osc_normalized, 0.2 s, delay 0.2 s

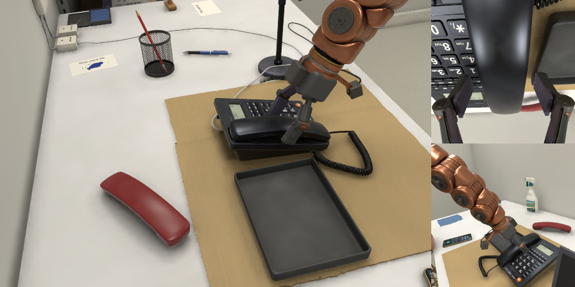R 498 -376 70, 48 -2 -88, 4 100 0, 77. Camera 741 195 556, -15 -74 -65, -97 23 -5

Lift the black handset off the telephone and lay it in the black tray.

[-0.003, 0.000, 0.001, 0.000, 0.000, 0.000, 0.23]
